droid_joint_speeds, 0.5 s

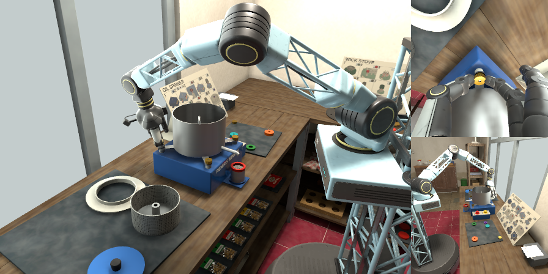R joints -33 56 -52 87 32 66 44, 758 -34 146, -19 -19 -96, 40 -91 10, 19, tips 0 -22 175, 30 94 177, 0 21 178, -30 94 176. Torso joints 477. Base. Camera 376 1022 755, 17 -87 -46, -98 -20 1

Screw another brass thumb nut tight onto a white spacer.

[0.01, -0.01, 0.02, -0.01, 0.00, 0.01, -0.04, 0.82, 0.000, -0.055, 0.019, 0.000, 0.006, -0.002, 0.000, 0.079, 0.035, 0.000, 0.005, -0.003, 0.000, 0.000, 0.000, 0.000]
